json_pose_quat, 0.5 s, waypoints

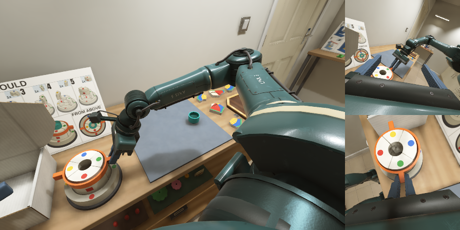R 428 -127 100, 20 46 -87, 92 -39 0, 13. L 390 60 278, 18 -98 -7, -96 -19 18, 110. Base. Camera 90 -60 513, 55 -54 -64, -70 -71 0
{"right": {"position": [0.428, -0.127, 0.100], "rotation": [0.142, -0.806, -0.533, -0.216], "gripper": 0.013}, "left": {"position": [0.390, 0.060, 0.278], "rotation": [0.483, 0.603, -0.414, 0.482], "gripper": 0.110}, "base": [0.000, 0.000, 0.000]}

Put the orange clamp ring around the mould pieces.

{"right": {"position": [0.428, -0.127, 0.099], "rotation": [0.143, -0.806, -0.532, -0.217], "gripper": 0.030}}
